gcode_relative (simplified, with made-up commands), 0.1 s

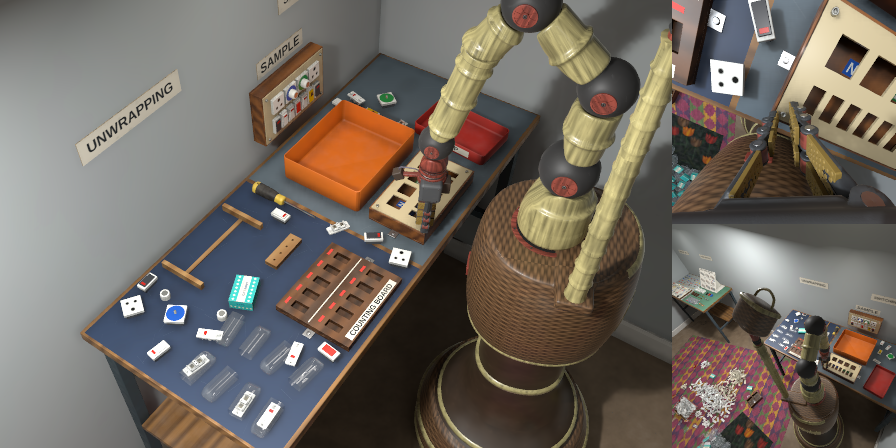R 326 -44 64, 1 0 -100, 13 -99 0, 16. Base. Camera 248 1228 1474, 16 -64 -75, -97 -24 0

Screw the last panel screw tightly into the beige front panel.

G91 G1 X0.0 Y0.0 Z0.0 A-0.1 B0.1 C3.3 S15.7
